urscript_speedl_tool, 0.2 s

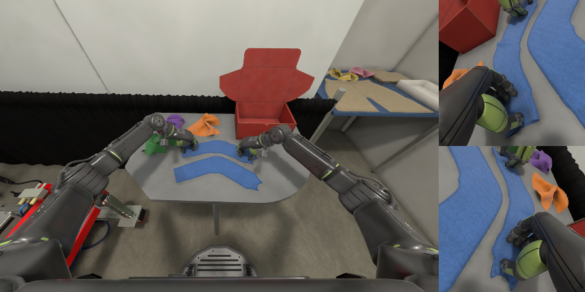R 127 566 440, -1 100 0, -84 -1 55, 30, tips 14 24 124, 21 69 125, 4 69 125, -12 67 122, -28 69 109. L -157 566 484, 0 100 0, -93 0 -37, 29, tips 15 -25 124, 21 -69 125, 4 -69 125, -13 -69 122, -27 -71 109. Base. Head 0 48. Camera 1361, 0 74 67, 100 0 0

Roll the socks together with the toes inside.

speedl(in_tool([-0.002, -0.003, -0.003, 0.00, 0.00, 0.00]), a=5) # right
rq_move(255) # right
set_thumb([0.015, 0.117, -0.050]) # right
set_index([-0.003, -0.064, -0.018]) # right
set_middle([0.002, -0.032, -0.010]) # right
set_ring([0.000, 0.000, 0.000]) # right
set_little([0.000, 0.000, 0.000]) # right
speedl(in_tool([0.001, 0.001, 0.003, 0.00, 0.00, 0.00]), a=5) # left
rq_move(246) # left
set_thumb([0.012, -0.103, -0.036]) # left
set_index([-0.005, 0.053, -0.015]) # left
set_middle([0.000, 0.024, -0.009]) # left
set_ring([0.000, 0.010, 0.000]) # left
set_little([0.000, 0.010, 0.000]) # left
set_base([0.000, 0.000, 0.00])
set_head([0.00, 0.00])
